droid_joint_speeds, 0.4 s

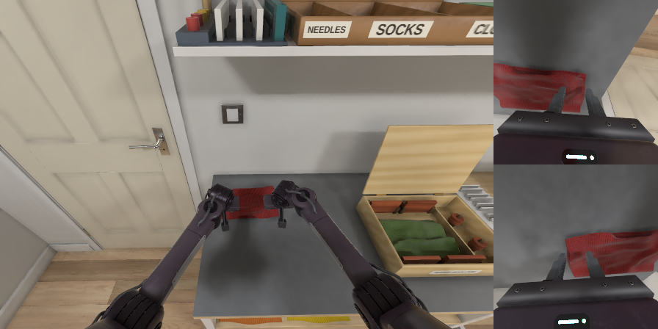R joints 32 9 -29 61 -27 -60 49, 653 -118 844, 41 3 -91, -6 100 0, 39. L joints 26 0 -26 64 2 -66 27, 641 86 843, 41 3 -91, -6 100 0, 39. Torso joints 830. Base. Head 0 42. Camera 141 -1 1548, 74 0 -67, 0 -100 0

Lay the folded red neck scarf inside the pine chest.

[0.06, -0.04, 0.05, -0.20, -0.02, 0.10, -0.05, 0.65, 0.04, -0.05, 0.13, -0.17, -0.09, 0.09, -0.02, 0.64, 0.000, 0.000, 0.000, 0.000, 0.00, 0.00]
